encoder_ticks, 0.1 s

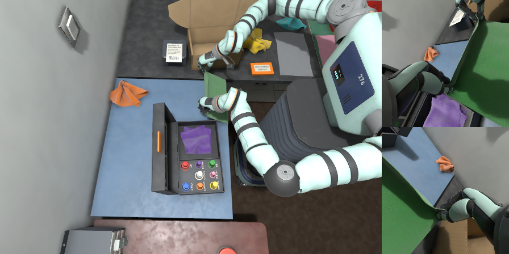R joints 46 55 -48 111 60 -94 89, 518 -232 94, -1 -8 -100, 100 -5 -1, 0, tips 14 33 105, 19 41 105, 4 39 104. L joints 80 33 -82 93 64 -67 82, 519 -23 93, -1 1 -100, -88 47 1, 0, tips 13 -32 105, 18 -40 105, 4 -41 106. Torso joints 265. Base. Camera 600 379 870, -2 -39 -92, -100 1 2
2577,2678,1504,3305,2735,982,3056,0,14,33,105,19,41,105,4,39,104,2960,2418,1111,3112,2773,1287,2981,0,13,-32,105,18,-40,105,4,-41,106,265,0,0,2048

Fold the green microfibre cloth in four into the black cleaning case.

2591,2660,1503,3258,2726,1007,3024,0,15,53,97,15,26,98,4,35,102,2961,2404,1116,3062,2778,1308,2952,0,15,-61,92,15,-23,96,4,-30,100,265,0,0,2048
